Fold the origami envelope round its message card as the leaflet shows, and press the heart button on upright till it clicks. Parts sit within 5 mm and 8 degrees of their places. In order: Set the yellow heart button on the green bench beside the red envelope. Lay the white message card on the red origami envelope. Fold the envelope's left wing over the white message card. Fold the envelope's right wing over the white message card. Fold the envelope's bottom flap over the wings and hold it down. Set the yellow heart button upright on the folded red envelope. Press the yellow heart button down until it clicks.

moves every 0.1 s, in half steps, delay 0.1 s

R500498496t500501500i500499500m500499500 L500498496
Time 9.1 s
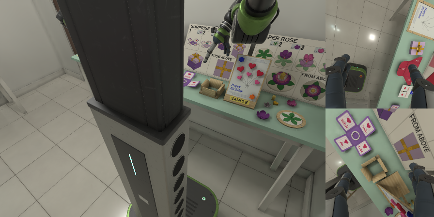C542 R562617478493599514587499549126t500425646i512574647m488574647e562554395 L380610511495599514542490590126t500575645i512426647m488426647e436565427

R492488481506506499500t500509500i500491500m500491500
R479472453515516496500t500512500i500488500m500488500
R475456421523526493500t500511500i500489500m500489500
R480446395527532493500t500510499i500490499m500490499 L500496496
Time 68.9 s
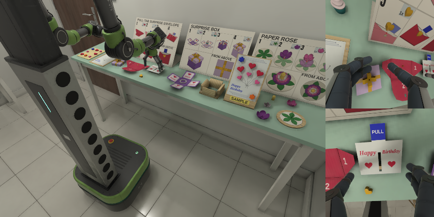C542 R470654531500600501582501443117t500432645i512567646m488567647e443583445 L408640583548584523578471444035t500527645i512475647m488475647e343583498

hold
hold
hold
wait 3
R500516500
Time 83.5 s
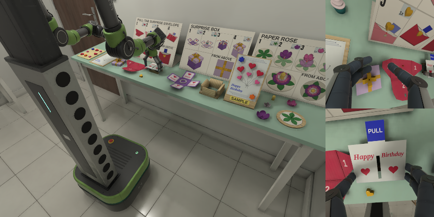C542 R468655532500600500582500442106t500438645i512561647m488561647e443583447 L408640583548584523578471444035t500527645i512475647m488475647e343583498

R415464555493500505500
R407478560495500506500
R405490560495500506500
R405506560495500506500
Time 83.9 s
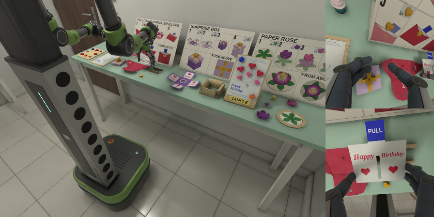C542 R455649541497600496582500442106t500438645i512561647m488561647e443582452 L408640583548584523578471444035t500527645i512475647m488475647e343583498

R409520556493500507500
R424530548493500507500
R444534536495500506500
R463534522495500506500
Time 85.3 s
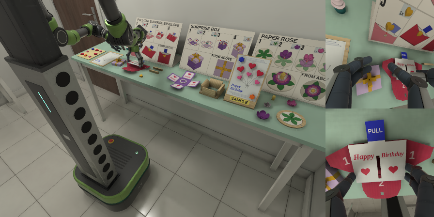C542 R434658555491599489582501442106t500438645i512561647m488561647e441577469 L408640583548584523578471444035t500527645i512475647m488475647e343583498

R500512498
R500510498
hold
Rt500504501i500498500m500497501
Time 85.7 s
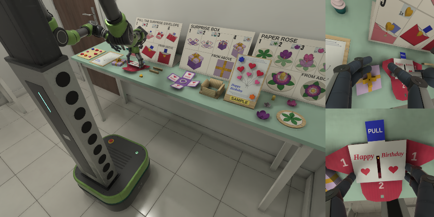C542 R434660555491599489582501442106t500438645i512561647m488561647e442577470 L408640583548584523578471444035t500527645i512475647m488475647e343583498

Rt500501500i500499500m500499500
Rt500499500i500501500m500501500
Rt500498500i500502500m500502500
Rt500497500i500503500m500503500
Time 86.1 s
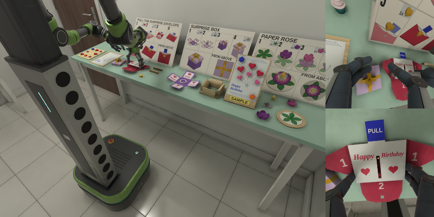C542 R434660555491599489582501442108t500437645i512562647m488562646e442577470 L408640583548584523578471444035t500527645i512475647m488475647e343583498

hold
Ri500501500
hold
R500496498
R500484498
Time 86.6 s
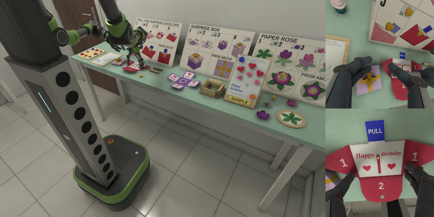C542 R434660555491599489582501442113t500434645i512564647m488564646e442577470 L408640583548584523578471444035t500527645i512475647m488475647e343583498

R502472498t500505500i500496500m500495500 L504500496
R517460496505502494500t500513500i500488500m500488500 L521502492495508506500
R535456494510502487500t500513500i500488500m500488500 L540510488491516511500
R555464492514502481500t500513500i500488500m500488500 L554522488488522515500
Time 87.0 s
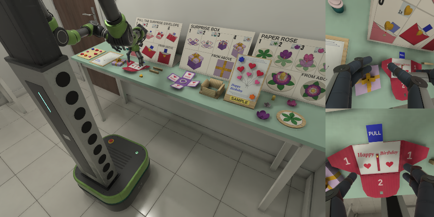C542 R435656555492599490582501442104t500439645i512560647m488560647e441578468 L409641583548585522577471443035t500527645i512475647m488475647e343583499

R569476494515500477500t500511500i500488500m500489500 L556538486488524515500
R575496492515500477500t500504500i500498500m500497500 L549552489488524515500
R575512492515500477500t500503500i500498500m500497500 L539560490486524515500
R563524493515502477500t500502500i500499500 L527558495486522515500
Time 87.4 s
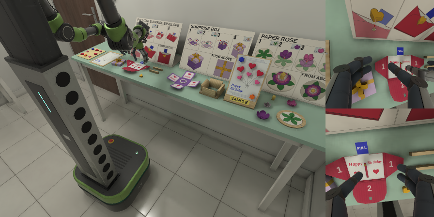C542 R448652554505600499581495441078t500453645i512547647m488547646e442580461 L418648580542591508571474434035t500527645i512475647m488475647e349581509

R547530495515502477500t500506500i500495500m500495500 L515552496486522515500
R529530495515500477500t500501500i500499500m500499500 L508540499488524515500
R517526496514500479500t500505500i500497500m500496500 L504528498488522515500
R509516495512500485500t500499500m500499500 L502514498493516511500
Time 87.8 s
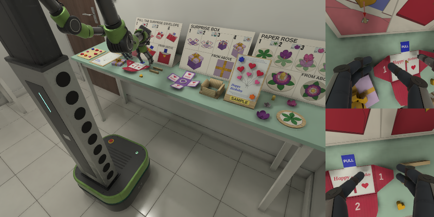C542 R456657554519598507579489440072t500456645i512545647m488544646e442581457 L421657580534594495563474427035t500527645i512475647m488475647e356576522

hold
hold
hold
hold
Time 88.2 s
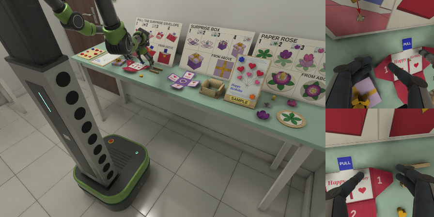C542 R457659553523597511579488440071t500456645i512544647m488543646e441582454 L421659580530595491560474424035t500527645i512475647m488475647e360572528

hold
hold
R498506500498500500500 L498500498498500500500
R496510500 L498502496
R496512500
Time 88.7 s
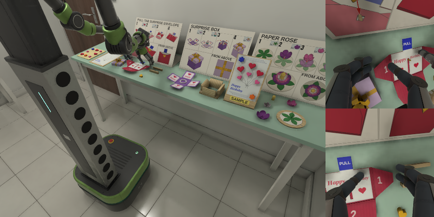C542 R457659554523597511579488440071t500456645i512544647m488543646e441582454 L421659580530595491560474425035t500527645i512475647m488475647e360572528

L500500496
L507498493
L512496487
R500502498 L514490483
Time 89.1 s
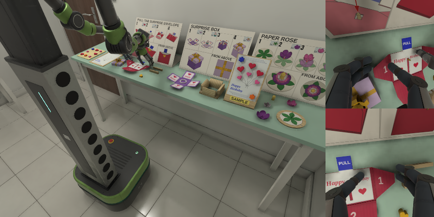C542 R456660554523597511579488440070t500456645i512544647m488543646e441582455 L422659579530595491560474425035t500527645i512475647m488475647e360572528

Rt500499501 L512482483500498498500
L513472477503496494500
L513464471507496489500
L518460462512492481500
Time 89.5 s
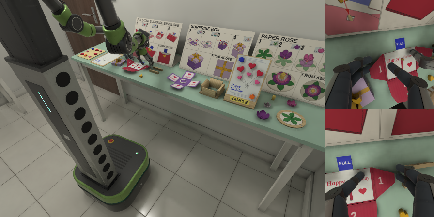C542 R456660554523597511579488440070t500457646i512544647m488543646e441582455 L424656576531595492561473425035t500527645i512475647m488475647e359574524

Rt500498500 L523462456517490474500
L528474451520488468500
L528488447524486466500
Rt500498500 L524506446524484464500
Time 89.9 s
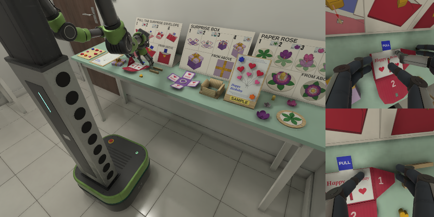C542 R456660554523597511579488440070t500456646i512544647m488543646e441582455 L429650569546589503561472426035t500527645i512475647m488475647e352580510

L516520447524484466500
Rt500497500 L505530454522486468500
L494532463519488472500
L485528472514490479500
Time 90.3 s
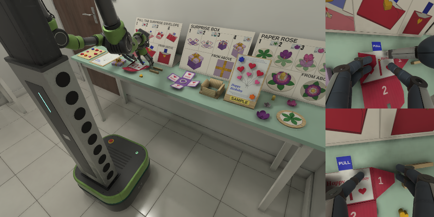C542 R456660554523597511579488440071t500456645i512544647m488543646e441582455 L432653560561577520562470427035t500527645i512475647m488475647e345584495

L482520482510494487500
L485516488
R498502498500500500500 L492512495
R499502494508494503500 L496508498
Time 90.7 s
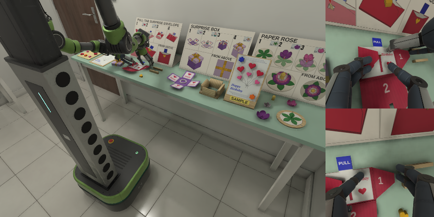C542 R456660554523597511579488440071t500456645i512544647m488543646e441582455 L429657558566570526562469428035t500527645i512475647m488475647e342584490

R497500490517488506500 L500504498
R498496486525484509500
R496494485529482511500t500501500
R498492486529482511500
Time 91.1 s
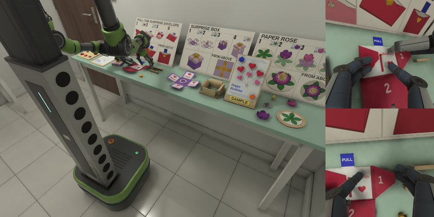C542 R456660553518596522583497445073t500454646i512544647m488543646e440583451 L429658558566570526562469428035t500527645i512475647m488475647e342584490

R495494489527484511500t500502500
R494496495519490508500
R490496501 Lm500498500
R487490507
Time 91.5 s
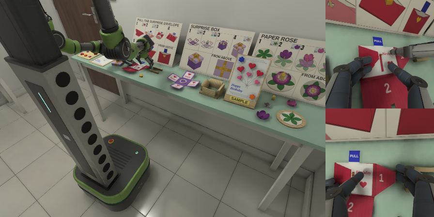C542 R455659552510592537587510452071t500455646i512544647m488543646e440584444 L429658557566571526562469428035t500527645i512475647m488475646e342584490

R483482510
R478472514496500500500
R472466519492498499500
R465464526488498499500 Lm500498501
